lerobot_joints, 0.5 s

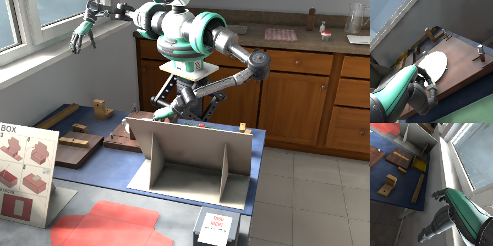R joints 105 102 -80 134 -93 69 -159, 399 -332 1039, 0 -1 -100, 98 21 0, 96, tips 15 -12 123, 21 106 124, 4 106 125, -13 107 122, -28 104 102. L joints -4 76 -13 117 98 -39 -48, 399 252 789, 7 -10 -99, -51 85 -13, 4, tips 18 -32 107, 19 -58 109, 6 -45 62, -10 -43 56, -22 -42 51. Torso joints 233. Base. Camera 1293 1301 1542, -62 -63 -46, -71 70 0
{"right_j1.pos": 105.2, "right_j2.pos": 102.3, "right_j3.pos": -80.0, "right_j4.pos": 133.5, "right_j5.pos": -92.5, "right_j6.pos": 68.8, "right_j7.pos": -158.6, "right_grip.pos": 100, "right_thumb_x.pos": 15.0, "right_thumb_y.pos": -12.1, "right_thumb_z.pos": 123.1, "right_index_x.pos": 21.1, "right_index_y.pos": 105.7, "right_index_z.pos": 124.2, "right_middle_x.pos": 4.0, "right_middle_y.pos": 106.3, "right_middle_z.pos": 125.3, "right_ring_x.pos": -12.5, "right_ring_y.pos": 106.7, "right_ring_z.pos": 121.6, "right_little_x.pos": -28.1, "right_little_y.pos": 104.4, "right_little_z.pos": 102.2, "left_j1.pos": -4.4, "left_j2.pos": 76.0, "left_j3.pos": -12.8, "left_j4.pos": 116.6, "left_j5.pos": 98.1, "left_j6.pos": -38.7, "left_j7.pos": -48.5, "left_grip.pos": 4, "left_thumb_x.pos": 18.2, "left_thumb_y.pos": -32.4, "left_thumb_z.pos": 107.5, "left_index_x.pos": 19.4, "left_index_y.pos": -57.5, "left_index_z.pos": 108.9, "left_middle_x.pos": 6.5, "left_middle_y.pos": -44.9, "left_middle_z.pos": 62.5, "left_ring_x.pos": -10.2, "left_ring_y.pos": -42.7, "left_ring_z.pos": 55.6, "left_little_x.pos": -21.8, "left_little_y.pos": -42.0, "left_little_z.pos": 50.8, "t1.pos": 233.3, "forward.pos": 0.0, "left.pos": 0.0, "turn_left.pos": 0.0}

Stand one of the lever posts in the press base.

{"right_j1.pos": 105.2, "right_j2.pos": 102.3, "right_j3.pos": -79.9, "right_j4.pos": 133.5, "right_j5.pos": -92.5, "right_j6.pos": 68.8, "right_j7.pos": -158.6, "right_grip.pos": 100, "right_thumb_x.pos": 14.9, "right_thumb_y.pos": -12.0, "right_thumb_z.pos": 123.1, "right_index_x.pos": 21.1, "right_index_y.pos": 105.6, "right_index_z.pos": 124.3, "right_middle_x.pos": 3.9, "right_middle_y.pos": 106.3, "right_middle_z.pos": 125.3, "right_ring_x.pos": -12.6, "right_ring_y.pos": 106.7, "right_ring_z.pos": 121.6, "right_little_x.pos": -28.2, "right_little_y.pos": 104.3, "right_little_z.pos": 102.2, "left_j1.pos": -4.4, "left_j2.pos": 76.0, "left_j3.pos": -12.8, "left_j4.pos": 116.6, "left_j5.pos": 98.2, "left_j6.pos": -38.7, "left_j7.pos": -48.5, "left_grip.pos": 17, "left_thumb_x.pos": 16.9, "left_thumb_y.pos": -25.5, "left_thumb_z.pos": 106.4, "left_index_x.pos": 17.1, "left_index_y.pos": -67.1, "left_index_z.pos": 107.9, "left_middle_x.pos": 6.5, "left_middle_y.pos": -44.4, "left_middle_z.pos": 69.5, "left_ring_x.pos": -10.2, "left_ring_y.pos": -40.2, "left_ring_z.pos": 62.7, "left_little_x.pos": -20.9, "left_little_y.pos": -39.6, "left_little_z.pos": 56.6, "t1.pos": 233.3, "forward.pos": 0.1, "left.pos": 0.1, "turn_left.pos": 0.0}
